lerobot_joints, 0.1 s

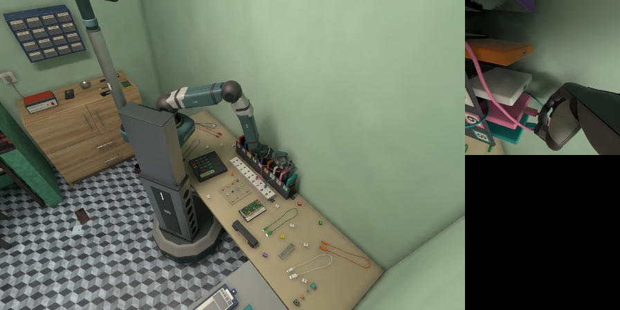R joints 76 64 100 -51 -63, 198 -646 195, -37 -74 -56, 86 -50 10, 0, tips 17 41 105, 20 49 107, 6 44 68. Torso joints 806. Base. Camera -754 -691 1249, 64 26 -73, 39 -92 1
{"j1.pos": 75.9, "j2.pos": 64.3, "j3.pos": 99.5, "j4.pos": -51.0, "j5.pos": -63.3, "grip.pos": 0, "thumb_x.pos": 17.4, "thumb_y.pos": 41.1, "thumb_z.pos": 105.0, "index_x.pos": 19.6, "index_y.pos": 49.2, "index_z.pos": 106.7, "middle_x.pos": 6.2, "middle_y.pos": 43.8, "middle_z.pos": 67.6, "t1.pos": 806.2, "forward.pos": 0.0, "left.pos": 0.0, "turn_left.pos": 0.0}

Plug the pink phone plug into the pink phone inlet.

{"j1.pos": 75.9, "j2.pos": 64.6, "j3.pos": 99.3, "j4.pos": -51.0, "j5.pos": -63.3, "grip.pos": 1, "thumb_x.pos": 21.5, "thumb_y.pos": 63.1, "thumb_z.pos": 88.9, "index_x.pos": 24.8, "index_y.pos": 29.1, "index_z.pos": 90.1, "middle_x.pos": 6.2, "middle_y.pos": 43.8, "middle_z.pos": 65.5, "t1.pos": 806.1, "forward.pos": 0.0, "left.pos": 0.0, "turn_left.pos": 0.0}
